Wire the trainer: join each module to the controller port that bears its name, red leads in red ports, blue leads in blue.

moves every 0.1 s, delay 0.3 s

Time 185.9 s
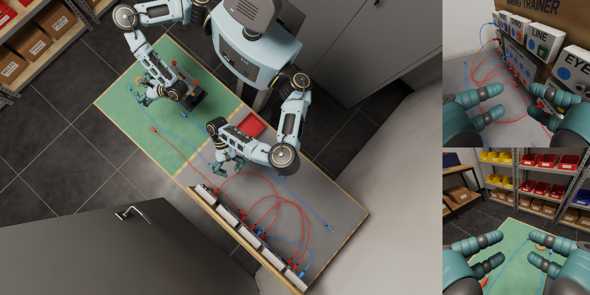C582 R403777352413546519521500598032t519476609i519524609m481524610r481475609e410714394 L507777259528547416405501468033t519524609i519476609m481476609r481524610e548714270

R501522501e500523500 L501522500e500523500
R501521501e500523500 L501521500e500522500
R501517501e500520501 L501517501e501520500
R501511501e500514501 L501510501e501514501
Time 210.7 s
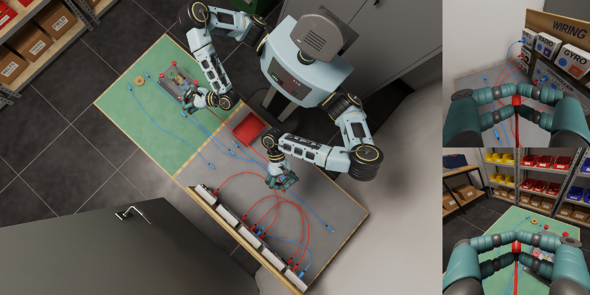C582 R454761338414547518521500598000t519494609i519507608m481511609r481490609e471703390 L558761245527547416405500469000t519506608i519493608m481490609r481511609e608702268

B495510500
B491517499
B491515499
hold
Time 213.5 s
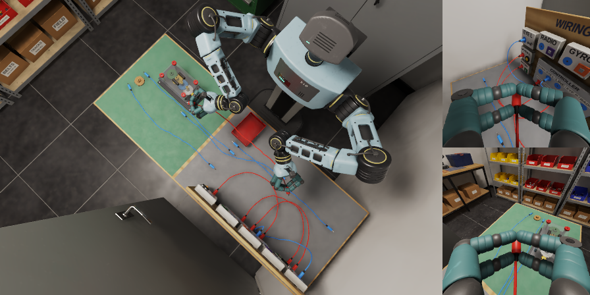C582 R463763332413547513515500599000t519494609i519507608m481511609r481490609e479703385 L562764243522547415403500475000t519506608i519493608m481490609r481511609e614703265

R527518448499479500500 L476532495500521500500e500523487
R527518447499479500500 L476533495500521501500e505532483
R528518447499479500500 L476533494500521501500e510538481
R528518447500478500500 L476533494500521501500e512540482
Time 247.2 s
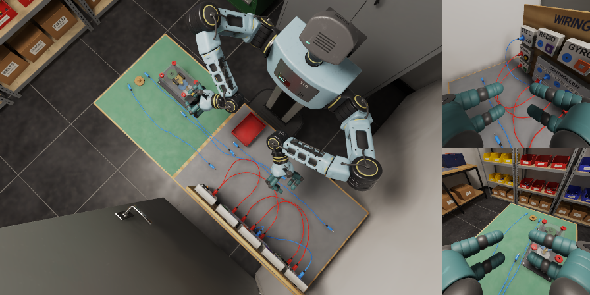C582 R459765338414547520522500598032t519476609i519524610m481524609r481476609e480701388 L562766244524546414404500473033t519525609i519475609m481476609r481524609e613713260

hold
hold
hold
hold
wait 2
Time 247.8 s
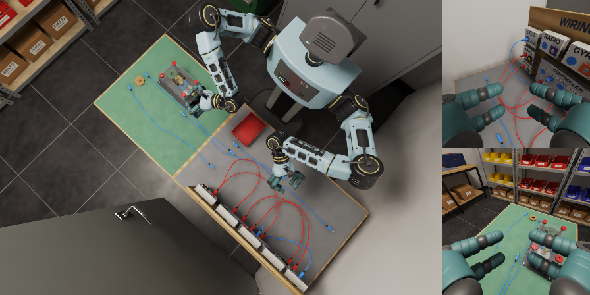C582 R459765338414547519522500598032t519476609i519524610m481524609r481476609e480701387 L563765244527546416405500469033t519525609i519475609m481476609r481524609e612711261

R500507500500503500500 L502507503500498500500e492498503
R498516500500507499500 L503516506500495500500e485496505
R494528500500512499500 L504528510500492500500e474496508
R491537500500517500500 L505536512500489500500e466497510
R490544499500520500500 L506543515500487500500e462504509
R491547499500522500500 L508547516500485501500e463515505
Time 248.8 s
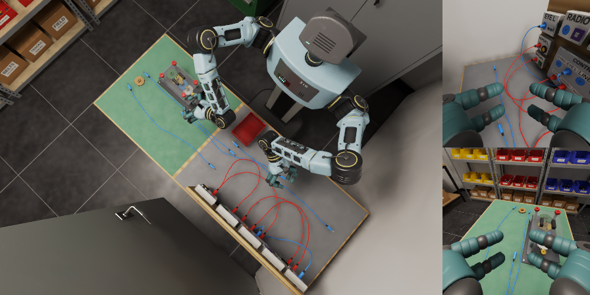C582 R455784337423547544549499587032t519476609i519524610m481524609r481476609e478712374 L565783250543546422412500452033t519525609i519475609m481476609r481524609e598712264

R491549499500522500500 L508549517501485500500
R492549499499521500500 L508549517500486501500
R492548501499519500500 L509549515500487501500
R492547503499516500500 L509547511500489501500
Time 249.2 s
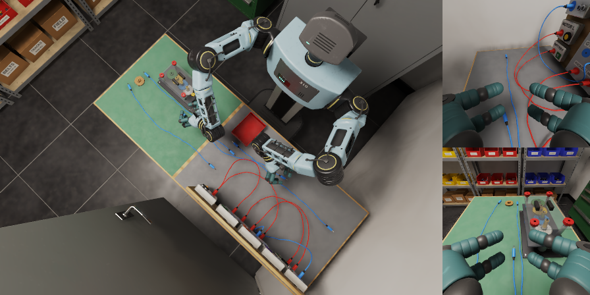C582 R452801337438547563571499571032t519476609i519524610m481524609r481476609e477726364 L568800256556546431422500437033t519525609i519475609m481476609r481524609e589724264

R493542505499512500500 L510543506501492501500e491530503
R494536507499507500500 L509537501
R495527507 L508527499501498501500
R497518506 L506518498
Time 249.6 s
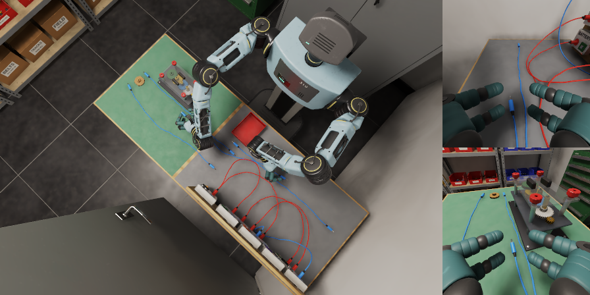C582 R449817338454547575585499553032t519476609i519524610m481524609r481476609e480743358 L571817260565546440433500426033t519525609i519475609m481476609r481524609e583738264

R499509504
hold
hold
R501499501500500500500
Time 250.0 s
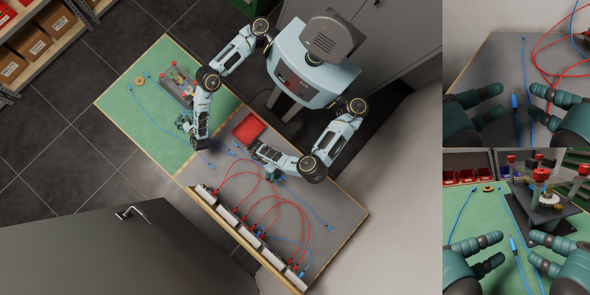C582 R448826340457547577587499549032t519476609i519524610m481524609r481476609e482753357 L573826260567547442435500424033t519525609i519475609m481476609r481524609e582744265

R501499501
hold
R500501502t500505500i500494500m500495500r500505500 L502502500t500495500i500505500m500505500r500495500
R499504505 L503505499500501500500
R497507508t500505500m500495500r500505500 L504508498t500495500i500505500m500505500r500495500
R496510509500500501500t500502499i500496498m500497498r500503499 L504510497500502500500t500495500i500505500m500505500r500495500
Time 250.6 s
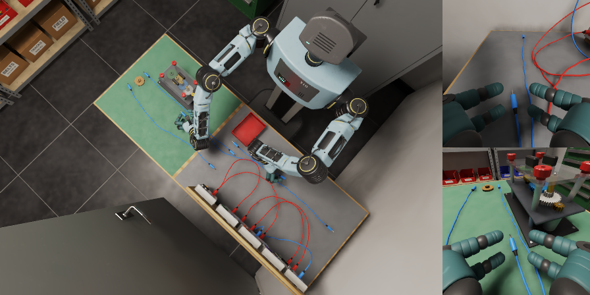C582 R448827340457547577587499549031t519476609i519524610m481524609r481476609e482753357 L573827260567547442435500424033t519525609i519476609m481476609r481524609e582745265

R495510509t500507496i500488493m500488493r500511494 L504511497499502500500t500495497i500508496m500508496r500492496
R496511509t500503499i500496498m500496498r500504498e499512505 L505512498500503500500t500498500i500503500m500502500r500498500
R497511508t500506497i500491495m500491495r500509495e499514506 L504511499500502500500t500495497i500508496m500508496r500492496
R498511505t500498502i500505503m500504503r500497503e501515504 L503511499t500501502i500498502m500498502r500502502
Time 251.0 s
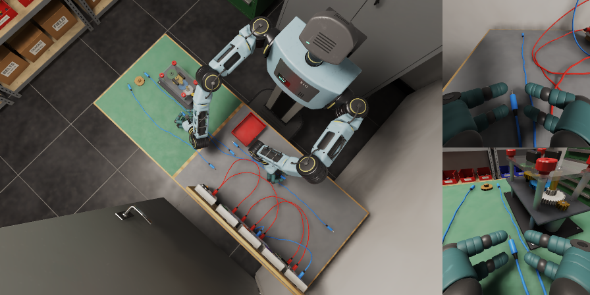C582 R446830342457547577587500549019t519482608i519517609m481518609r481481609e482755357 L574830259566547441434500425020t519518609i519482609m481482609r481518609e582746265

R499509503e503513501 L502510500
R501507501 L501508501i500496502r500504502
R501505501m500503502r500497502 L501505501t500501500
hold
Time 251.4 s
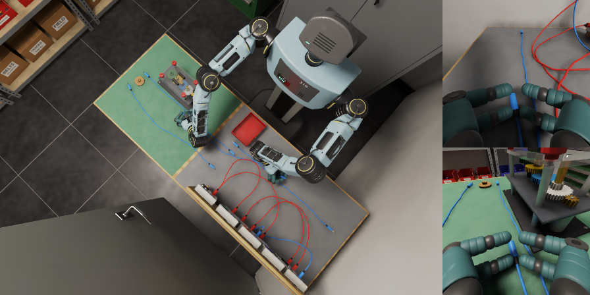C582 R445834344457547577587500549010t519485607i519512606m481513606r481487606e481758359 L575834258565547440432500427012t519515608i519486607m481487608r481513608e582749265

hold
hold
Rt500504501i500495501m500496501r500504501 Lt500495500i500505500m500505500r500495500
Ri500495500r500505500
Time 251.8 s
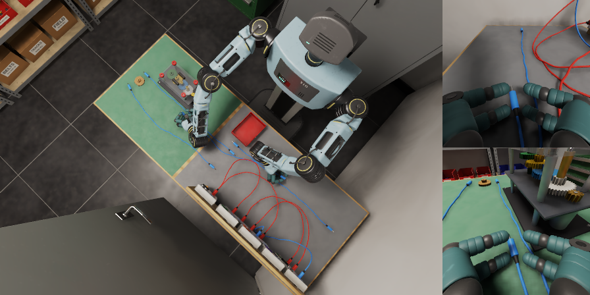C582 R445835344457547577587500549017t519483609i519517609m481516608r481484609e482761359 L576835258565547440432500427017t519517609i519484609m481484609r481516609e581750266

Rt500505500i500495500m500495500r500505500 Lt500495500i500505500
Rt500505500i500495500m500495500r500505500 Lt500495500i500505500m500505500r500495500
Rt500505500i500495500m500495500r500505500 Lt500495500i500505500m500505500r500495500
Rt500505500i500495500m500495500r500505500 Lt500495500i500505500m500500501r500500501
Rt500505500i500495500m500499500r500501500 Lt500495500i500505500m500499500r500501500
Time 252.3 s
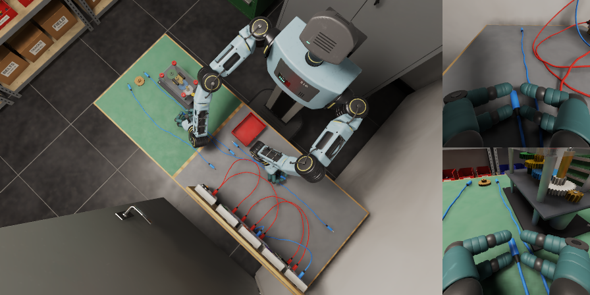C582 R445835344457547577587500549009t519487609i519512609m481514609r481487609e482761359 L576835258565547440432500427008t519512609i519488609m481488609r481513609e582750266

Rt500502499i500497498m500497498r500503498 Lt500499499i500502498m500503498r500497498
Rt500506493i500489490m500488490r500512490 Li500501498
Rt500504495i500493493m500491493r500509493 Lt500499499i500502498m500504499r500496499
Rt500506495i500490493m500488492r500512492 Lr500496499
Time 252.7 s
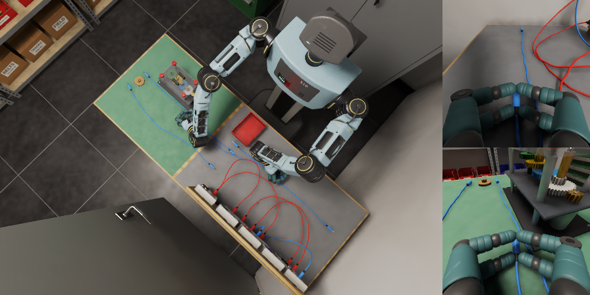C582 R445835344457547577587500549000t519493609i519507609m481510609r481491609e482761359 L576835258565547440432500427000t519506609i519493609m481490609r481511609e582750266

Rt500512490i500483484m500479481r500520481
Rt500516483i500478473m500475470r500525470 Lt500499499
R501500501t500516484i500478474
Rt500515485m500475470 Lt500498498i500504498m500505497r500495497
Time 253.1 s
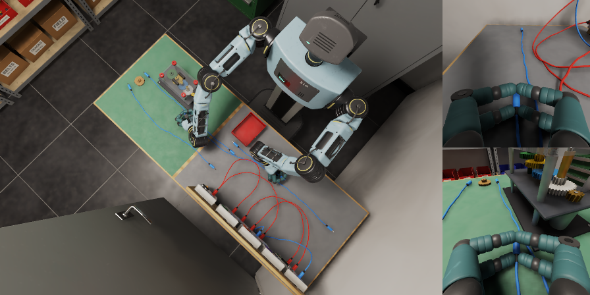C582 R445835344457547577587500549000t519494607i519505607m481510608r481491609e482761359 L576835258565547440432500427000t519506609i519493608m481491609r481510609e582750266

L501501500
R501499501 L501500500
R501494501 L501495500i500503498
R501487501 L501488500r500495497
R502474501500499500500 L500474499499501500500i500504498m500506497r500494497
R503461501500497500500 L499461499499502500500t500497498i500504497m500506496r500493496
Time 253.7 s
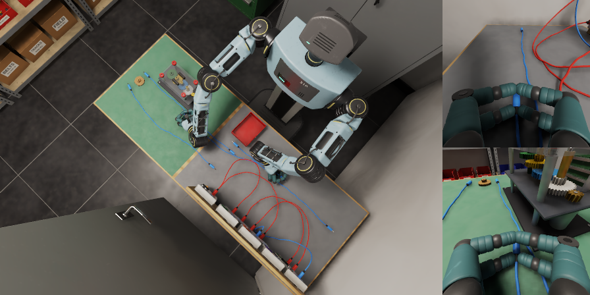C582 R445835344457547577587500549000t519495606i519504607m481509609r481491609e482761359 L576835258565547440432500427000t519506608i519494608m481491609r481510609e582750266

R506451500500492500500 L497451497500505500500i500505497m500507496
R510446499500487500500e485454515 L495446494500508500500t500496498i500505496m500507495r500492495e509458496
R513444498500482500500 L492445491500511500500t500496497i500506495m500508494r500492494
R514443498501480500500 L491444489499513499500t500496497i500507495m500509494r500491494
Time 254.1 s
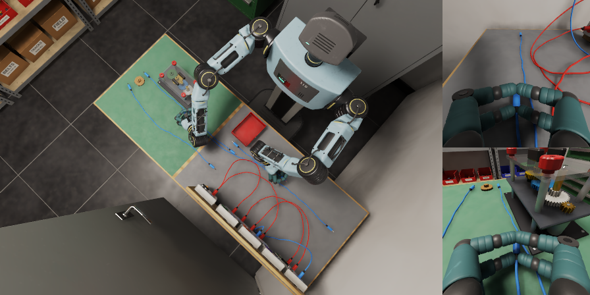C582 R445828344456547576586500550000t519495606i519504607m481509609r481491609e479754362 L575828257564547439431500427000t519506608i519494608m481491609r481509609e583745264

R515444498501479500500 L490444488499514499500t500495497i500507495
R515444498501478501500 L490444488499514499500t500495497m500510493r500490493
R515444497501478501500 L490444489499513499500t500495496i500508494m500511492r500489492
R515444497500478501500e502459521 L490445489500513500500t500495496i500509494
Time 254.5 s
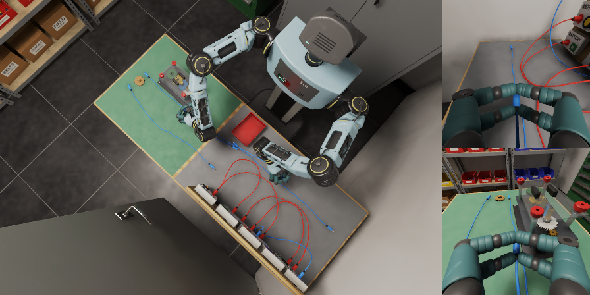C582 R448810343442548566575500566000t519495606i519504607m481509609r481491609e473738368 L572810255556548432423500436000t519505608i519494608m481491609r481509609e588730263

R516444497501478500500 L490445489500513500500t500494495i500509493m500512491r500488491
R516444497501478500500 L490445489499514500500i500510492r500487490e528464508
R516446496501479500500 L490446490499514500500m500513490
R515449497500480500500 L491449491499513499500t500493495i500511491m500513489r500486489
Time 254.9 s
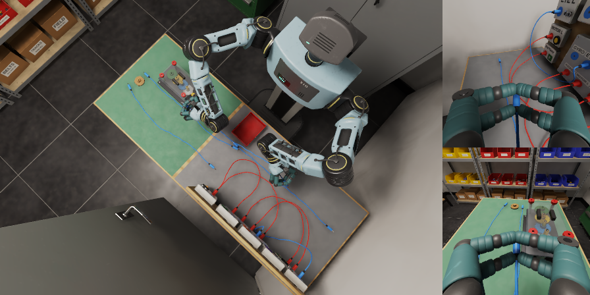C582 R453791341426547548555501583000t519495606i519504607m481509609r481491609e472724376 L568791250545547424414500449000t519505608i519494608m481491609r481509609e595716263

R512460498500484500500 L493459493499510499500m500514489
R508471498500489501500 L495471495499507500500t500493494i500512490m500514488r500485488
R505484499501494501500 L497484497t500492494m500515488
R502493499 Lt500492493i500513489m500516487r500484487
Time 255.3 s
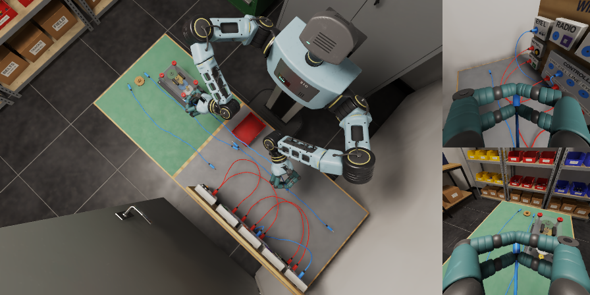C582 R458772339417547528532500595000t519495606i519504607m481509609r481491609e474712385 L564773246532547418407500464000t519505608i519495608m481491609r481509609e606705266

Lm500516486r500484486
R500499501500500500500 Lt500491493i500513489r500483486
Lt500491493i500514488m500517485r500483485
Lt500491492i500514487m500517484r500482484
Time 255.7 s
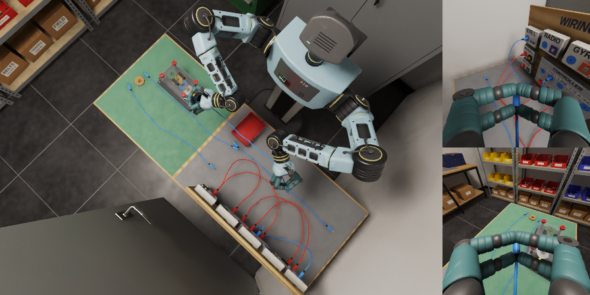C582 R460765339414547519522500598000t519495606i519504607m481509609r481491609e475708390 L563765245527547416405500470000t519505608i519495608m481491609r481509610e610702267

R501500501 Li500515487m500518484
Lt500490492i500515486m500518483r500481483
R501501500 Lt500490491m500519482r500481482
Li500516485
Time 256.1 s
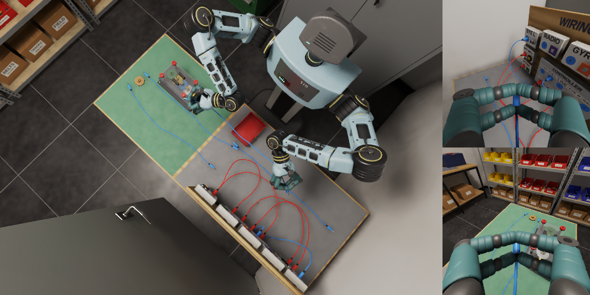C582 R460765339414547519522500598000t519495606i519504607m481509609r481491609e475708390 L563765245527547416405500470000t519505608i519495608m481491609r481509610e610702267

L502500501t500489491i500516484m500520481r500480481
Li500517484
Lt500489490i500517483m500520480r500479480
Lm500521479r500479479
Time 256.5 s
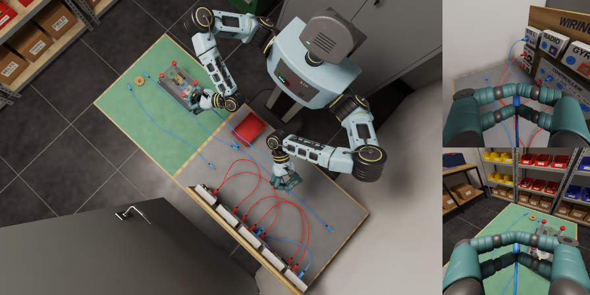C582 R460765338414547519522500598000t519495606i519504607m481509609r481491609e475708390 L563765244527547416405500470000t519505607i519495608m481491610r481509610e610702267

Lt500488489i500518482r500479478
Lm500521478r500478478 B501503504
Li500518481m500522477r500478477 B505512516
R502499499 Lt500487488i500519480r500478476 B511524533
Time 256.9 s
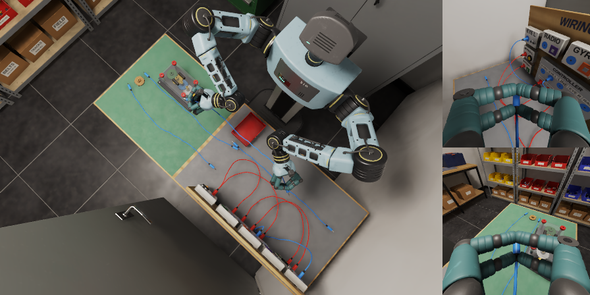C582 R460765338414547519522500598000t519495606i519504607m481509609r481491609e475708389 L563765245527547416405500470000t519505607i519495607m481491610r481509610e611702267

L504502495m500522476r500477476 B516535549
Li500519479m500523475r500477475 B518544560
Lt500487487r500477474 B519549565
Li500520478m500523474 B520549566
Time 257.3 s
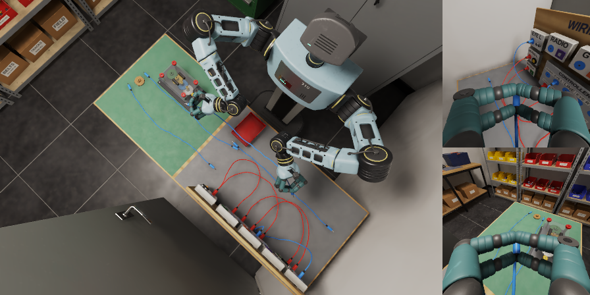C582 R463765329413547515517501599000t519495606i519504607m481509609r481491609e476708379 L570764241531546417406500465000t519504607i519495607m481491610r481509610e618702263

Lt500486487m500524473r500476473 B519544561
Lt500486487i500520477 B515537551
Lt500486486i500521476m500524472r500476472 B511527537
Lm500524471r500475471 B506515521
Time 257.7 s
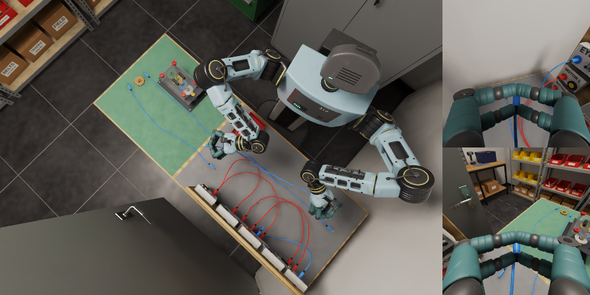C582 R486765284412547499498500600000t519495606i519504607m481509609r481491609e488708338 L608766217546547425415500448000t519504607i519495607m481491610r481509610e649702251

Li500521475m500525470r500475470
Lt500485485i500521474
Li500522474m500525469r500475469
Lt500485484i500522473m500525468r500475468
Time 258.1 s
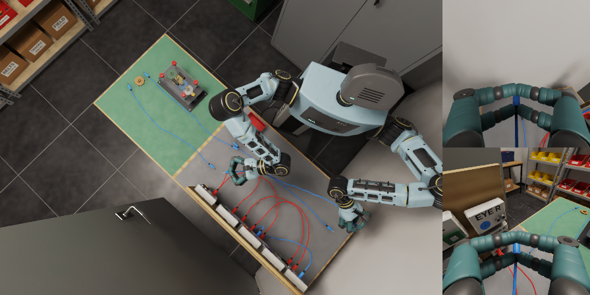C582 R503765261412547488487500599000t519495606i519504607m481509609r481491609e498708315 L633766209554547430421499438000t519504607i519495607m481491610r481509610e668702247

hold
hold
hold
Lt500485485
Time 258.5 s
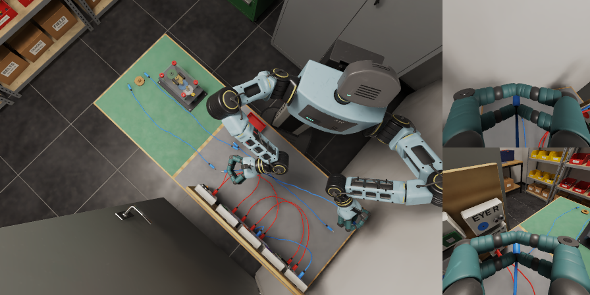C582 R501765263413547488487500599000t519495606i519504607m481509609r481491609e498708315 L631765211554546430421500438000t519504607i519496607m481491610r481509610e668702248

hold
hold
hold
hold
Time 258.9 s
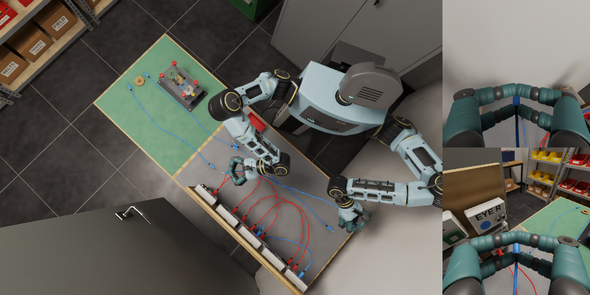C582 R502765262412547488486500599000t519495606i519504607m481509609r481491609e498708315 L632765210554547430421500438000t519504607i519496607m481491610r481509610e668702247

hold
hold
hold
hold
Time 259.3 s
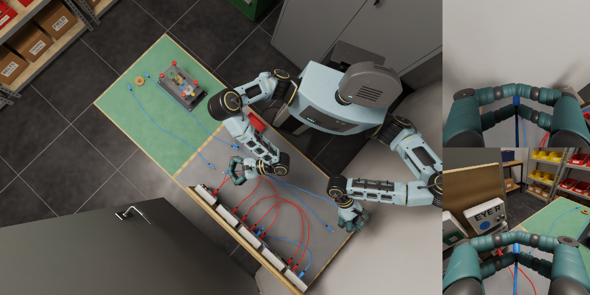C582 R502765262413547488486500599000t519495606i519504607m481509609r481491609e498708315 L631765210554547430421500438000t519504607i519496607m481491610r481509610e668702247

hold
R502502499500498500500 L495499499500504500500
R504505496500496500500 L489498498500508500500
R507508493500493500500 L481498496500513500500
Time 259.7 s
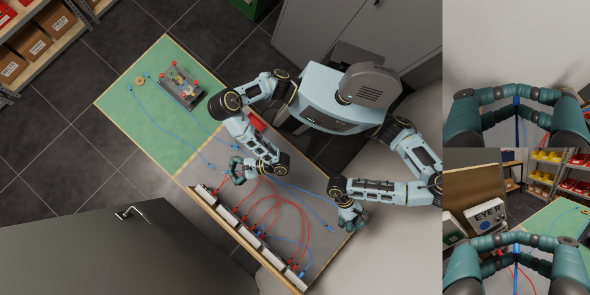C582 R502765262413547488486500599000t519495606i519504607m481509609r481491609e498708315 L631765210554547430421500438000t519504607i519496607m481491610r481509610e668702247

R509511491500491500500 L475497494500517500500
R511513489500490500500 L470497492500521500500
R512515487500489500500 L467497491500523500500
R513515486500488500500 L466497491500524500500
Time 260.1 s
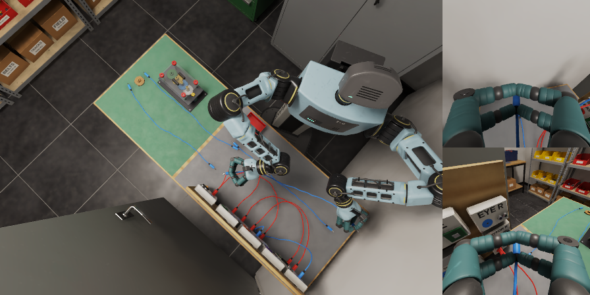C582 R503767260413547485483500598000t519495606i519504607m481509609r481491609e499708314 L628765209549547426417500444000t519504607i519496607m481491610r481509610e668701248

R513515486500488500500 L465497492500524500500
R513515487500488500500 L465497492500525501500
R512515487499488500500 L465497492500525501500
R512515487499487499500 L465497492500525501500
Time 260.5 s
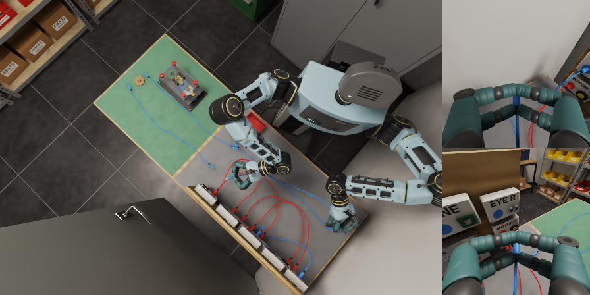C582 R507772255415547474471500596000t519495606i519504607m481509609r481491609e500710311 L617764205529547417406500467000t519504607i519496607m481492610r481509610e667701248

R513515487500487499500 L465497493500525500500
R513515487500488500500 L465497493500525500500
R513515487500488500500 L465497493500524500500
R512515487500488500500 L466497493500524501500
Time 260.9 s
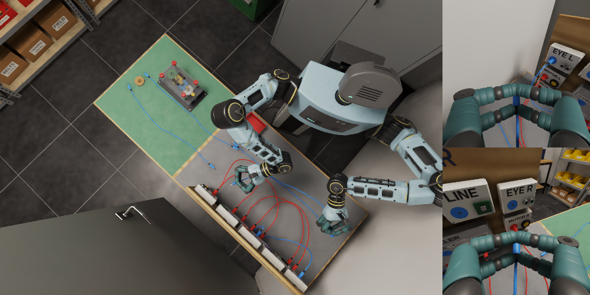C582 R511777250420547462457500590000t519495606i519504607m481509609r481491609e501712308 L604763202505547412400500495000t519504607i519496607m481492610r481509610e669701248

R512515487500488500500 L466497493500525501500
R512515487500488499500 L466497493499525501500e505505498
R513515487500488499500 L466497494499525500500e503505497
R512516487500488500500 L466498494500524500500
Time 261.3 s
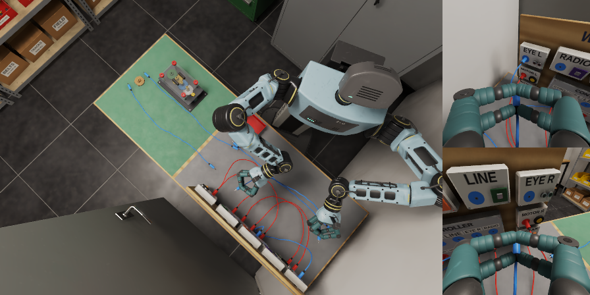C582 R516782245426547451445500583000t519495606i519504607m481509609r481491609e502713305 L591763199480547414403500522000t519504607i519496607m481492610r481509610e671703247

R511517486500488500500e500513493 L466499493500523500500
R506521485500490500500e494521495 L468506490500520501500
R500525483499492499500e491529496 L470513487500516501500
R492528482499495500500e488532498 L473521484500511501500
